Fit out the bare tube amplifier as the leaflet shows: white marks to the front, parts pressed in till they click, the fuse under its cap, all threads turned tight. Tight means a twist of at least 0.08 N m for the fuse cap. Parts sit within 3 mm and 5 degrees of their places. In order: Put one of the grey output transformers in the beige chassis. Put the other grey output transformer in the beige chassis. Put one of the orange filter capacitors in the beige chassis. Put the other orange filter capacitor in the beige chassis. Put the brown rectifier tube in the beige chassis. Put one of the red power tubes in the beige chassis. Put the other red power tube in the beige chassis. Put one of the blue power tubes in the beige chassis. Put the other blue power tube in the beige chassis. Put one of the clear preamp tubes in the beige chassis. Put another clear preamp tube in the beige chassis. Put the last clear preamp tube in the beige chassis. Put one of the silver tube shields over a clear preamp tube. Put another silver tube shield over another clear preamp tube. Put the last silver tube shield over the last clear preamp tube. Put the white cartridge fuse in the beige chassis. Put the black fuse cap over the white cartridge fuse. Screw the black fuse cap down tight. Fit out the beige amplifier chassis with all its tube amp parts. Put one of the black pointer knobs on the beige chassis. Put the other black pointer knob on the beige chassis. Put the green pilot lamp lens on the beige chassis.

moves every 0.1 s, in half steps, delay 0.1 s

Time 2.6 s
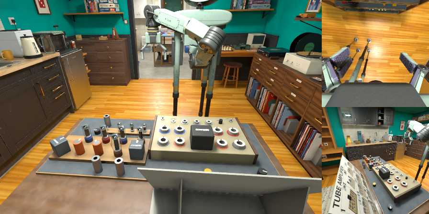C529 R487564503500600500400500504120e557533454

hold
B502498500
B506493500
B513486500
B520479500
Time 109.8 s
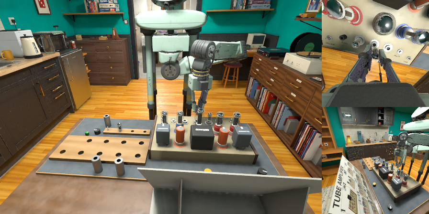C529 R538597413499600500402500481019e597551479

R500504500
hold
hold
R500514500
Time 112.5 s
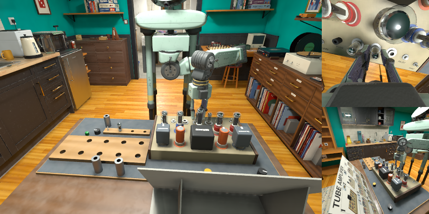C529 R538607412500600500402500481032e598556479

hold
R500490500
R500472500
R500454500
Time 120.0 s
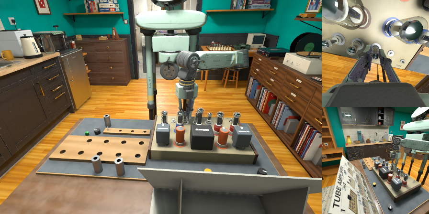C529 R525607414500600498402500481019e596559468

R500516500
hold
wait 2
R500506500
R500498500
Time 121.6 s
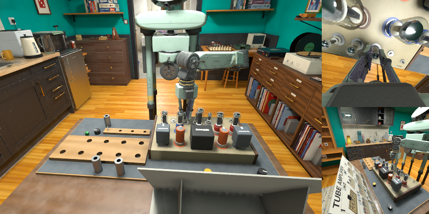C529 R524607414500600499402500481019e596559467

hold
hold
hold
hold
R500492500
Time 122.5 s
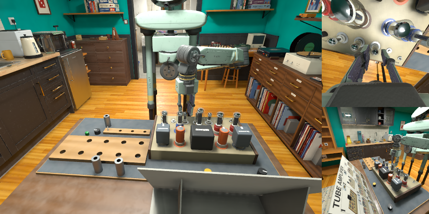C529 R524599413500600499402500481032e596556467

R464428466503498501500
R444442448501496502503
R426460431500496500500
R418478422500496500503e432458411
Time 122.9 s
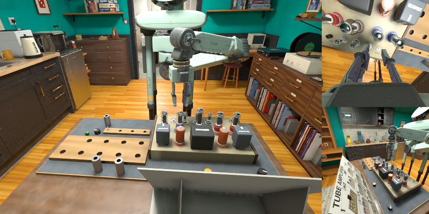C529 R515585405500600500402500479035e589546457

R414492420500494500500
R413504418498494501500
R410514417498494501500
R413520418498494501504
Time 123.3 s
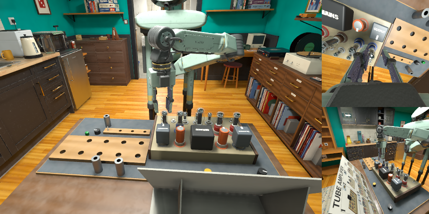C529 R496584387500600501403500476036e573539437

R416526418497494499500
R417534420498494501500
R418542422497496502500
R419548424496496500500
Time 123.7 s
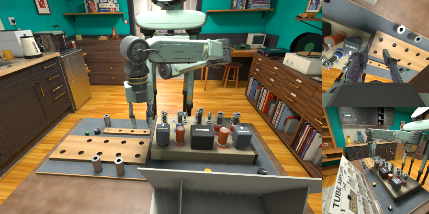C529 R478589370500600502404501471040e554541421

R425554429497496499500
R436558439498496501500
R455560455
R470554471
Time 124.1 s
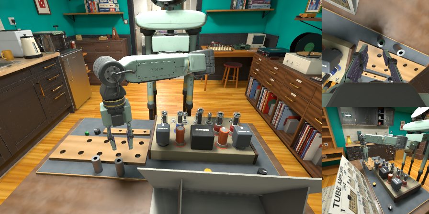C529 R463600356500600501405501469040e537547410

R487540487
R497526495
hold
hold
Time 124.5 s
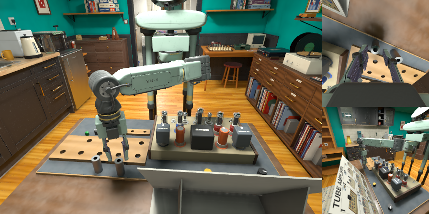C529 R461608353500600501405500469040e533552407

hold
R501514502
R499528503
R500542500
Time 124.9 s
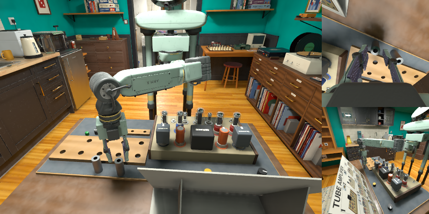C529 R461610353500600500405500469040e533552407

R500546500
R500538500
R500524500500500500460
R500510500
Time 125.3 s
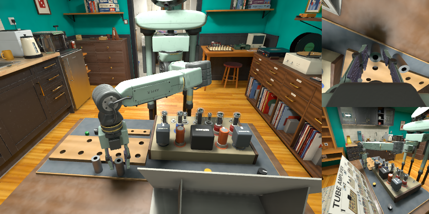C529 R461618353500600500405500469039e534556407

hold
R500500500
hold
hold
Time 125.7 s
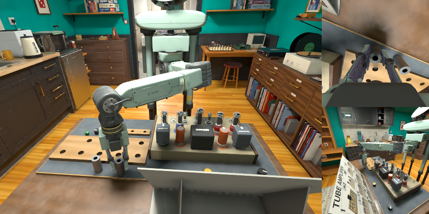C529 R461619353500600500405500469027e534557406

hold
hold
R500496500
R500482500
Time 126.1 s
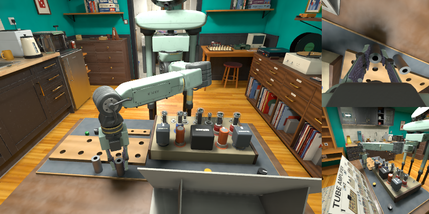C529 R461619353500600500405500469027e534557406

R501460502
R505432504
R514408508
R533402519
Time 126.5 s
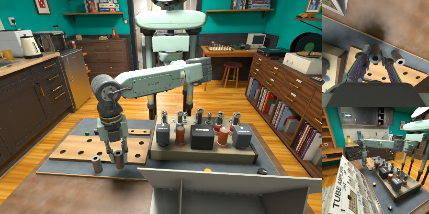C529 R461608354500600500405500469027e534553407

R555406534
R571418545
R581428550e572454551
R589438555
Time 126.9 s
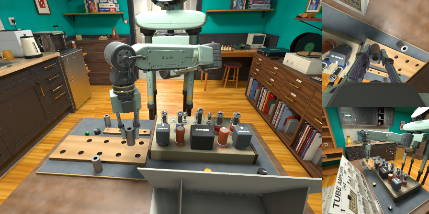C529 R474589362500600499405499469027e544543414

R591446558
R597452560502500499500
R598456561
R599462563
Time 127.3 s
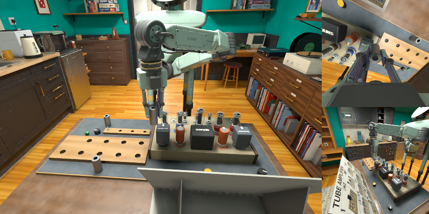C529 R494577374500600499405499469027e561536428

R601470562
R601476562
R602480564
R602486564
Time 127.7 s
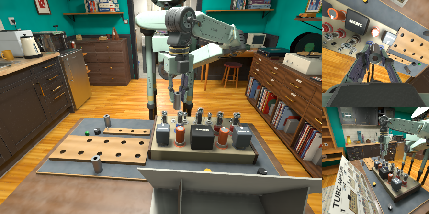C529 R515570388500600499405499469027e577536445

R605492566e558520591
R604502564e552522597
R601514562e540510609
R593530557e535516604
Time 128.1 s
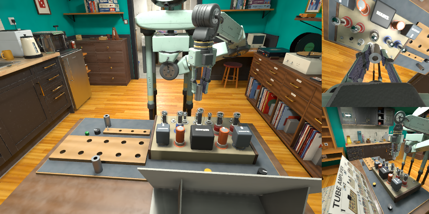C529 R537569402500600499405499469027e590540465

R579544550e525516596
R550556530e513508570
R527558516e508510542
R510546505
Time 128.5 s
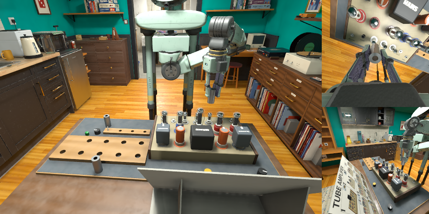C529 R551579411500600500405500469027e595543485

R504530502
R500514500
hold
hold
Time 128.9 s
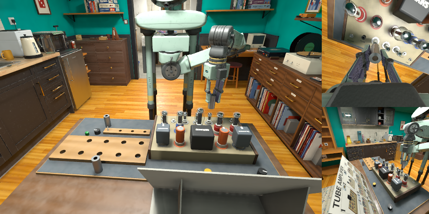C529 R552585411500600500405500469027e596546487

hold
R500506500
R500516500
R500534500
R500550500
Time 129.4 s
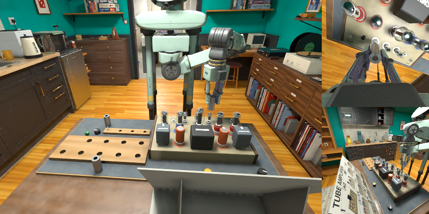C529 R552587411500600500405500469027e596546487

R501560502
R500560500
R500546500
R500528500
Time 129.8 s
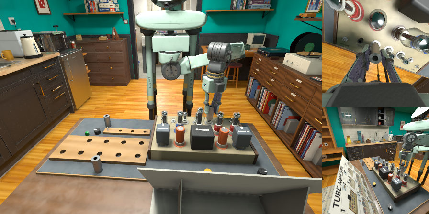C529 R552600411500600500405500469027e598553487

R500518500
R500514500
R500508500
hold
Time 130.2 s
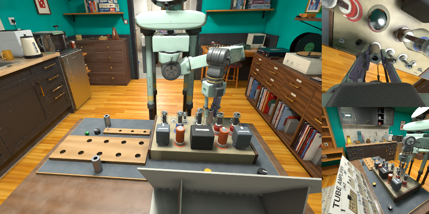C529 R552604411500600500405500469027e599555487

hold
R500504500
R500508500
R500510500
R500510500
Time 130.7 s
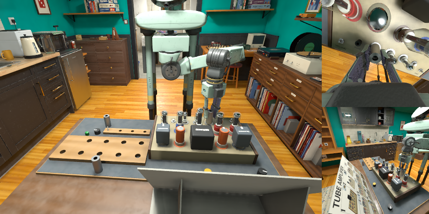C529 R552605411500600500405500469027e599556487

R500514500
R500516500
hold
R500516500
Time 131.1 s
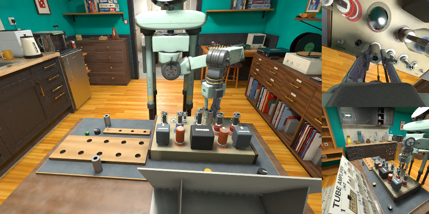C529 R552605411500600500405500469027e599556487

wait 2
R500506500
R500498500
R500496500
hold
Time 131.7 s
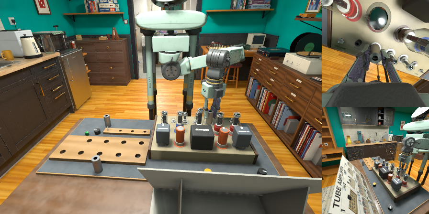C529 R552605411500600500405500469027e599556488

hold
R500500500
hold
hold
hold
R500500500500500500513
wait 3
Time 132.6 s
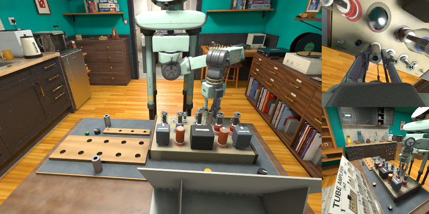C529 R552605411500600500405500469034e599556488

hold
hold
R500492500
R500470500
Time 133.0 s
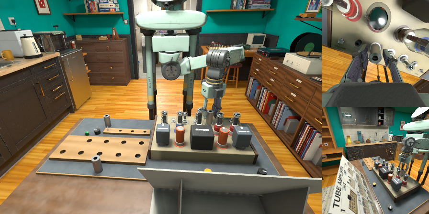C529 R552605411500600500405500469040e599556488

R500446500
R496422498
R483412492500498500500
R459420481500494500500
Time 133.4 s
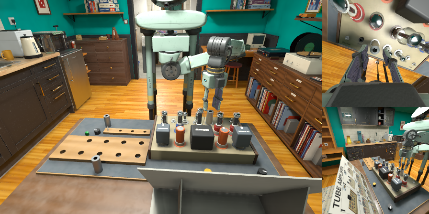C529 R551591411500600500405500469040e598551487

R432440467500490500500e469440439
R405460454500488500500
R390478446500484500500e461470392
R384492443501482502500e454484382
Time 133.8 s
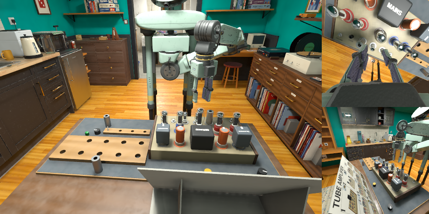C529 R535580403501600500408500461040e592539475

R384504443501480502500e446492385
R385510445498478501500e441502388
R382514444498478501500e433502393
R384520443498478501500e426514393
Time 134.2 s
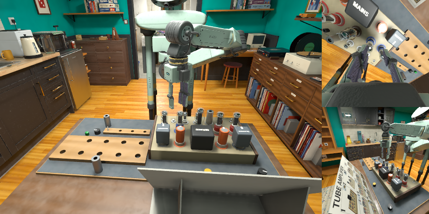C529 R510580391500600501415501448040e580537449

R384524443498478501500e419516402
R386528442498478501500
R384532443498478501500
R384536443498478501500
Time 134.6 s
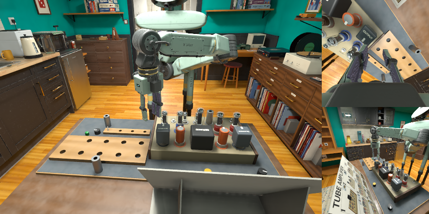C529 R485585379500600501425501434040e563538428

R387538444498478501500
R392540445496480500500
R390544446496482500500
R394550448498484501500
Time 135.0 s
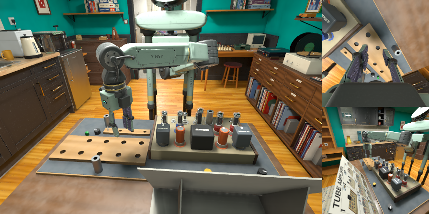C529 R461593367501600501436501423040e540540414

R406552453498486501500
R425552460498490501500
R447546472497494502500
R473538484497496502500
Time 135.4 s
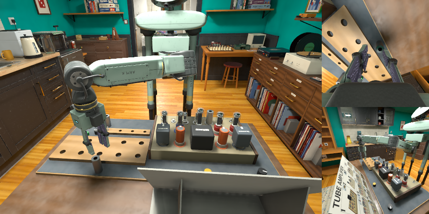C529 R442603358501600501443501418040e519547407

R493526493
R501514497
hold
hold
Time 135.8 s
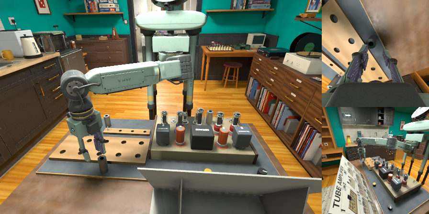C529 R439608356500600500444500417040e515550405

hold
hold
R502488499
R500472500
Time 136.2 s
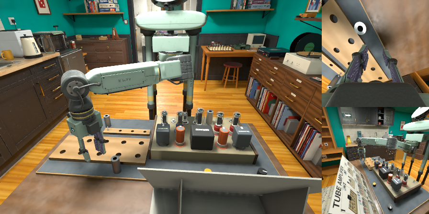C529 R440608356500600500444500417040e516550405

R500452500
R500440500
R500440500
R500452500
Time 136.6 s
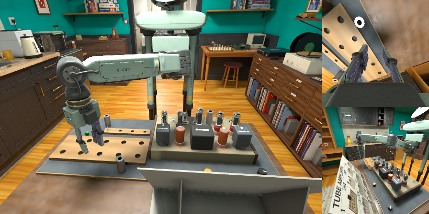C529 R440597356500600500444500417040e515547407

R500468500
R500480500
R498492501
R500498500
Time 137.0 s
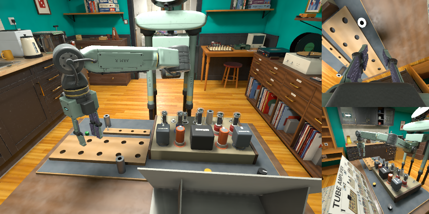C529 R440590356500600500444500417040e513543408

R500500500
hold
R502502499
R518510498
R538522500
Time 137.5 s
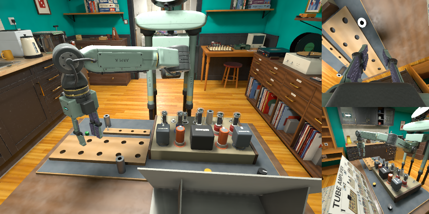C529 R440591356500600500444500417040e513543408

R564540497
R582554495
R579556495
R563552498
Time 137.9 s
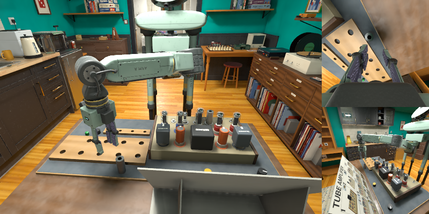C529 R455600356500600500444499417040e526546408

R533540500
R514528500
hold
R502504499
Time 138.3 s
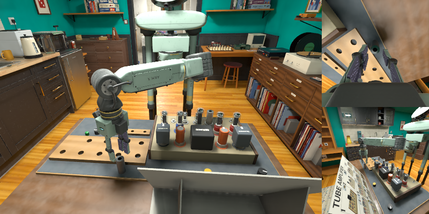C529 R461608356499600500444500417040e534549409

R500500500
hold
R500502500
R500514500
R498528501
R499542503
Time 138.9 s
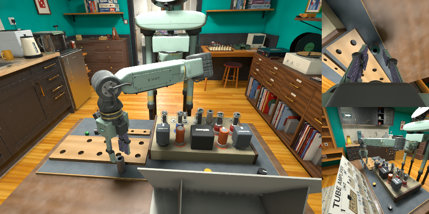C529 R461609356500600500444500417040e535550409

R500544500
R502536499
R500522500500500500460
R498510501
